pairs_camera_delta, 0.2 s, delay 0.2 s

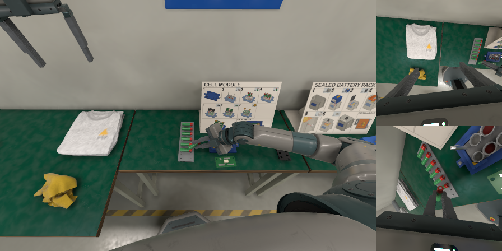R 41 95 733, -63 26 73, 47 88 9, 17. L -379 -204 451, 0 61 79, 98 -17 13, 128. Base. Camera 1534, 0 -61 -79

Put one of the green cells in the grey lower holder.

R: position x=+39 y=-38 z=-16 rotation rx=+28.2 ry=-15.4 rz=-23.9 grip=-16 | L: position x=+0 y=+0 z=+0 | base forward=+0 left=+0 turn_left=+0.0
